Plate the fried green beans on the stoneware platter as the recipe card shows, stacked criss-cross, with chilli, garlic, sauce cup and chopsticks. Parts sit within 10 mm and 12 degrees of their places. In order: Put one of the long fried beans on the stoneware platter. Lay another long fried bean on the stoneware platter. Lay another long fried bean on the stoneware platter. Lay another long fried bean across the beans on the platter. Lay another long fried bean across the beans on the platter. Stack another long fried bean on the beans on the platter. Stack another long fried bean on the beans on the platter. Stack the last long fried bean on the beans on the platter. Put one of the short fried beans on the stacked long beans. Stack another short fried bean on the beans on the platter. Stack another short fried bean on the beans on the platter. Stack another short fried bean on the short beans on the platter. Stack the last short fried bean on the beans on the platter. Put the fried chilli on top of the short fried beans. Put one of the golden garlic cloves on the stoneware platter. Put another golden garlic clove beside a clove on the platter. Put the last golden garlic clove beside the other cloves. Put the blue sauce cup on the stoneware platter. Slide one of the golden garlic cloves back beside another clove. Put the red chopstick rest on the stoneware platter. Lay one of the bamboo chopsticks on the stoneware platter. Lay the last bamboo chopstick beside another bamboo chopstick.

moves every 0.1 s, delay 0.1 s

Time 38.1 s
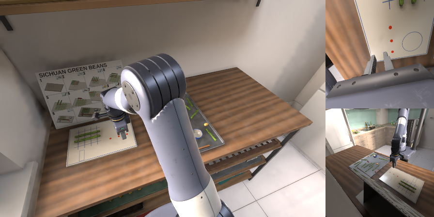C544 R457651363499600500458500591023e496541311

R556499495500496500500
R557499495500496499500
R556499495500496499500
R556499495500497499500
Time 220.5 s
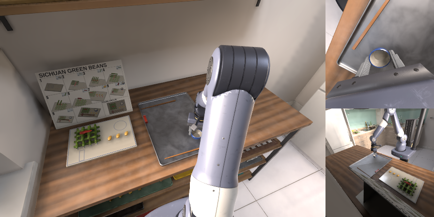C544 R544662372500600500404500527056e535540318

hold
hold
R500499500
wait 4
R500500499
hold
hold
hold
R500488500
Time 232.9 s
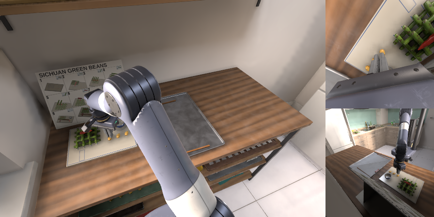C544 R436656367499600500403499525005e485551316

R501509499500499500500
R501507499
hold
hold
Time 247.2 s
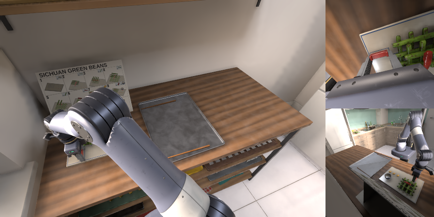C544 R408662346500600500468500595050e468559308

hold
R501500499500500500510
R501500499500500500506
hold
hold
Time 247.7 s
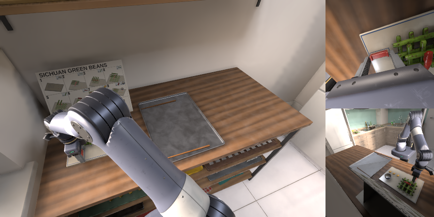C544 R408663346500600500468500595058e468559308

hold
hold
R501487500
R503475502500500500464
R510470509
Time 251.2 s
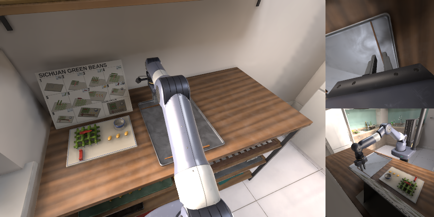C544 R490654430500600500467500594020e509576350

hold
hold
R501509499
R501519500500501501500
R500521500
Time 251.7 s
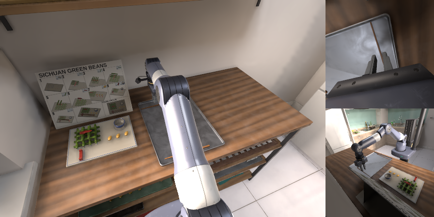C544 R490655430500600500467500594020e509577350

R500517499
R500513499
R501508499
hold
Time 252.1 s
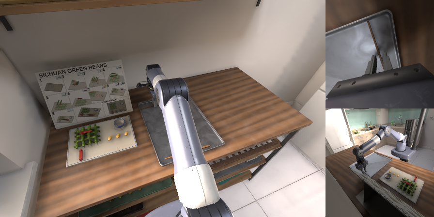C544 R490663430499600500468500595020e508580352

R501500499
hold
R500499499500500500494
hold
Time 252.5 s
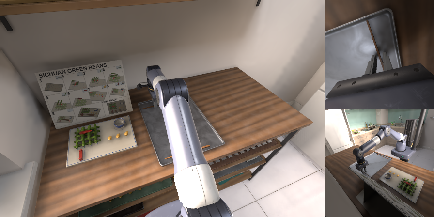C544 R490664430499600500468500595020e508580352

R500499499500500500494
R501499500501500500495
hold
R501499499500500500497
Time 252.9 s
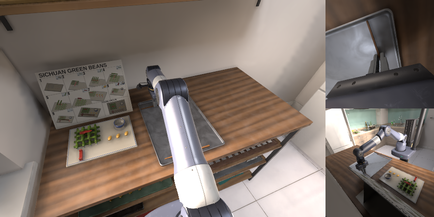C544 R490664430500600500468500595007e508580352

hold
hold
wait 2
R500488499500500500504
R499475498
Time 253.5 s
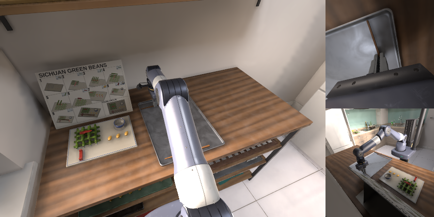C544 R490664430500600500468500595005e508580352

R495465493
R489464486
R479468475500500501500
R470475465
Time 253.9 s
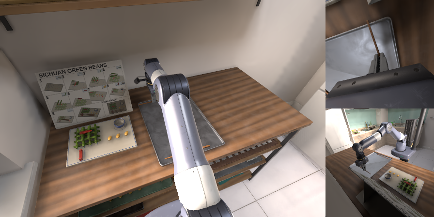C544 R487652427500600500468500595005e508573348

R466486460499500501500
R464494457
R465498458
R464498457500500501500
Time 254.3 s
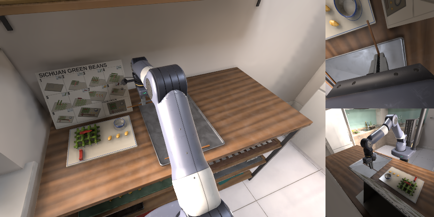C544 R473645411498600500468500595005e502560337

R464498457
R465499457499500501500
R465499458
R465499458
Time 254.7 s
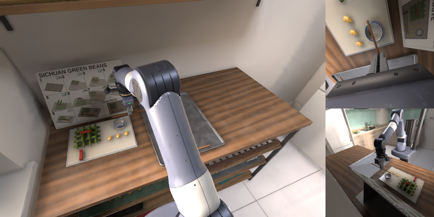C544 R456645393497600499468500595005e496552326

R464499457500500501500
R464499457500500502500
R464499457
R465500458499501501500
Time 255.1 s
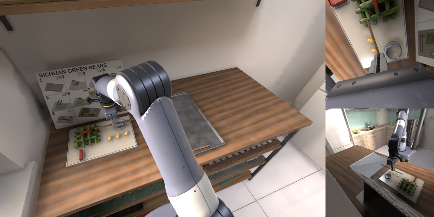C544 R440645375496600499468499595005e490548317

R467503460
R471506465499500501500
R478510473
R487511483500500501500
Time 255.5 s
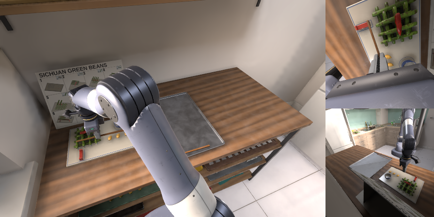C544 R425647358495600498469500595005e483548310

R495507492500500501500
R499502497
hold
hold
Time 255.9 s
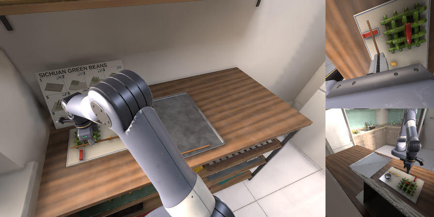C544 R421650354494600498469500595005e481549309

hold
hold
hold
R502499501
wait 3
R501509500
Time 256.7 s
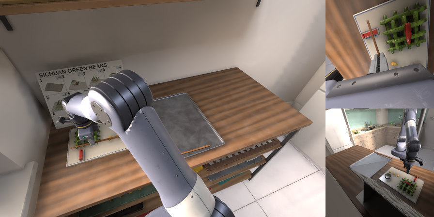C544 R421650354494600498469500595005e481549309

R500519500
R500521500
R500518499
R501513499
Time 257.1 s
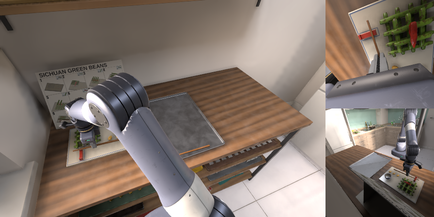C544 R421658354495600498469500595005e479552311

R501507499
hold
R501500500
hold
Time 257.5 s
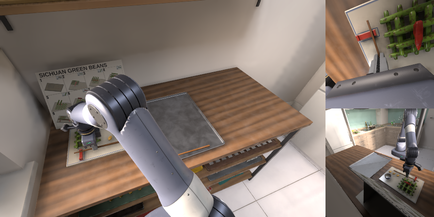C544 R421661354494600498469500595005e477553312

hold
R501499499500500500510
R501499499500500500508
hold
hold
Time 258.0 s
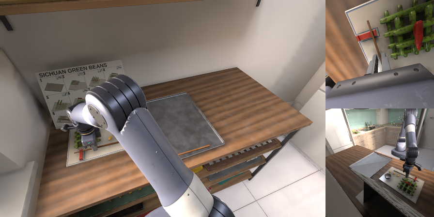C544 R421661354494600498469500595013e477553312

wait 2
R502488500
R505477500500500500505
R518476500
R532482498
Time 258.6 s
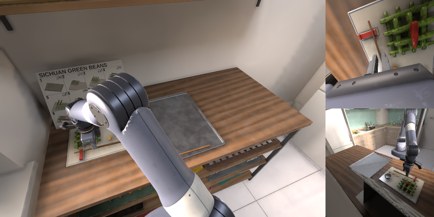C544 R421656354494600498469500595016e479551311

R544488497500501500500
R550493497500501499500
R554496497
R554498497
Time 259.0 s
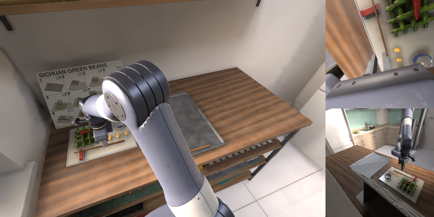C544 R438651353495600498469500595018e490542307

R554499497501501499500
R554499497501501498500
R553499497
R553500497
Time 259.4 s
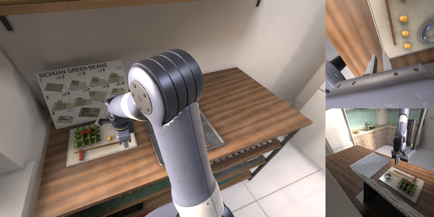C544 R462650351496600499470499595018e503536303

R553500497500501499500
R553499497
R554499497500500498500
R554499497
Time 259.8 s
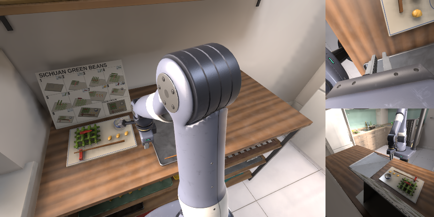C544 R485650350497600499471500596018e513532298

R552500497500501499500
R552501497501501499500
R550502498
R545504498500500498500
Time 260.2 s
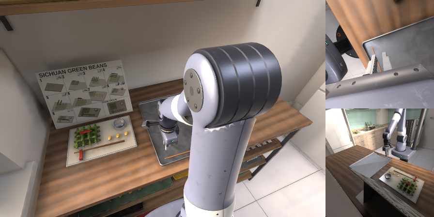C544 R508651348498600500472499596018e522529294

R534507499
R523509499
R512506500
hold
